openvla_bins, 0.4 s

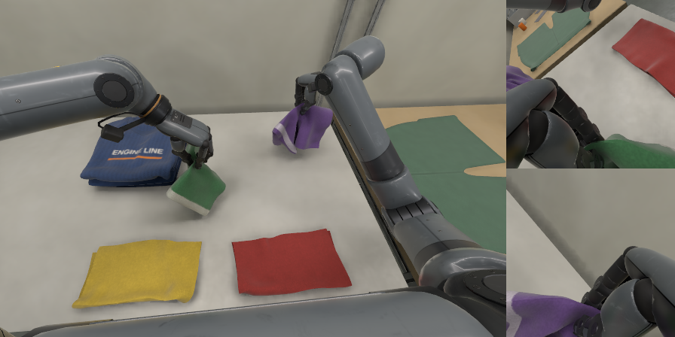R 149 -192 592, -4 53 85, -38 -79 48, 2, tips 19 31 123, 24 50 125, 6 49 125, -13 48 121. L -139 -15 470, -9 62 78, -99 0 -11, 3, tips 13 -30 123, 24 -49 124, 6 -50 125, -13 -48 121. Base. Head -5 52. Camera 1365, 0 -61 -79

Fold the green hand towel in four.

144 140 118 129 108 102 0 128 128 128 128 128 128 128 128 128 128 128 128 124 130 129 128 119 132 0 128 128 128 128 128 128 128 128 128 128 128 128 128 128 128 128 128
